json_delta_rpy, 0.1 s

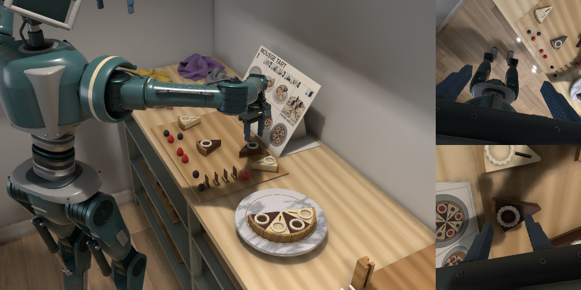R 459 -479 86, -1 0 -100, -88 48 0, 50. L 352 -18 520, 0 0 -100, 0 -100 0, 110. Base. Camera -751 -914 928, 74 36 -57, 43 -90 0

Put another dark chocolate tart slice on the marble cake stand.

{"right": {"position": {"x": 1.7, "y": 2.2, "z": -6.1}}}
